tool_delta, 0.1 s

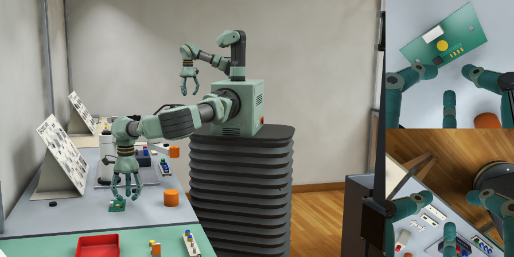R -28 223 2332, 0 100 -1, 43 -1 -90, 49, tips 0 -33 147, 28 16 146, -28 16 147. L -234 494 1384, 0 100 0, -8 0 100, 36, tips 0 26 147, 22 -13 146, -22 -13 146. Base. Camera 522, 0 18 98, 100 1 0

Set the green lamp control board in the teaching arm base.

R500500500500500500499t500501500i500500500m501499500 L503501497500500500501t500500499i500500500m500500500 B500500500
